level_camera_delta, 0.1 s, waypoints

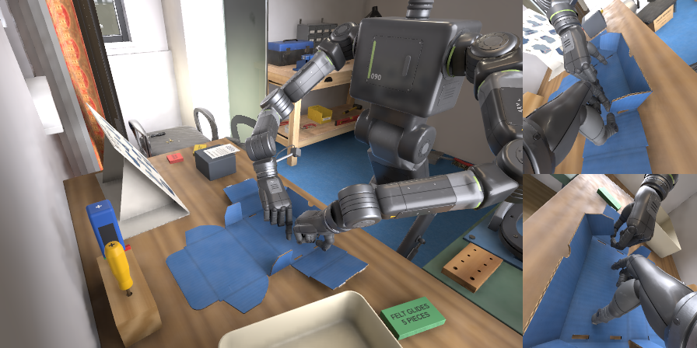R 50 540 638, -1 100 -1, 37 0 -93, 71, tips 16 -12 123, 17 104 124, 6 44 74, -10 40 66, -21 39 60. L 132 533 545, 4 100 5, 71 1 -70, 0, tips 18 -34 105, 19 -52 107, 7 -45 62, -10 -42 56, -22 -42 50. Base. Camera 553, 0 51 86, 100 0 0

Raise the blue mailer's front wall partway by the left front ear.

R501518506506500502486t500509502i500487503m500500499r500500500l500500500 L500500499500500500509t500508501i499490501m500501503r500501501l500500502
